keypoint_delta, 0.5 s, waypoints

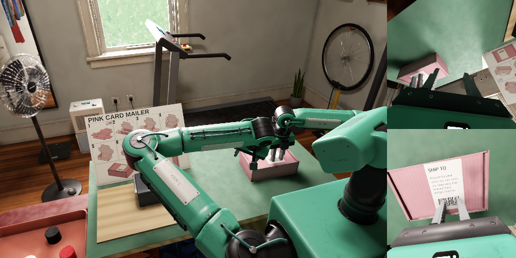R 347 763 946, 0 100 2, 97 0 24, 28. L 181 655 822, -11 86 49, -92 -28 28, 60. Base. Camera 844, -1 54 84, 100 2 0

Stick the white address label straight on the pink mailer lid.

R574435511471494492485505495 L500500500 B500500500
